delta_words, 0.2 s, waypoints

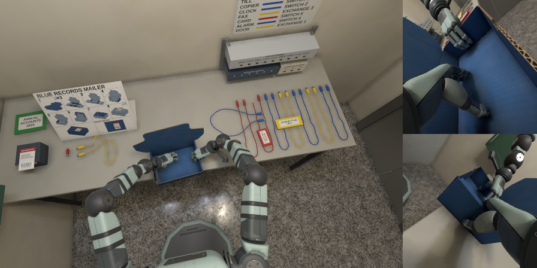R -10 1210 316, -12 99 -3, -96 -13 -26, 5, tips 13 39 103, 18 56 105, 3 56 105, -11 56 102. L -172 1221 291, 2 100 3, -80 4 -60, 81, tips 13 9 102, 18 -89 104, 4 -86 106, -11 -90 103. Base. Camera 2084, 0 94 35, 100 0 0

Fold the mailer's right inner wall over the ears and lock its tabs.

R right 1 down 6 away 2 tipnear 1 tipleft 4 close 5t501506498i500494499m500498499r500496499 L left 3 down 14 near 4 tipnear 1 close 12t497497500i500500500m500504502r500500500 B500500500
